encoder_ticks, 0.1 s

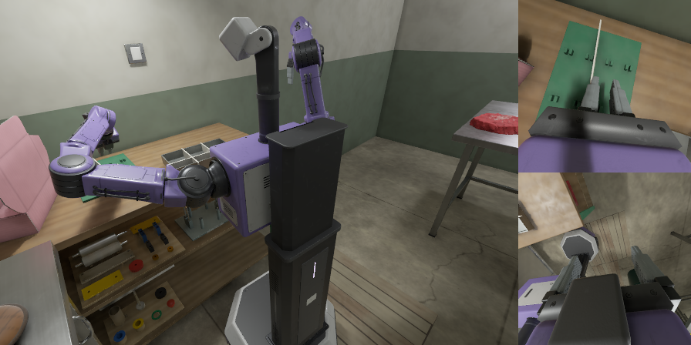R joints 169 -6 -43 78 55 -122 2, 402 -419 320, 0 0 -100, 0 -100 0, 94. L joints 127 66 62 92 59 77 17, 636 439 118, 61 13 -78, 21 -98 0, 23. Torso joints 590. Base. Camera -514 431 537, 72 -48 -50, -57 -82 -4
3969,1975,1560,2936,2674,661,2070,94,3498,2796,2753,3093,2720,2922,2247,23,590,0,0,2048

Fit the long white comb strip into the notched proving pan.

3968,1976,1559,2936,2673,662,2069,94,3475,2825,2748,3087,2690,2849,2272,23,590,0,0,2048
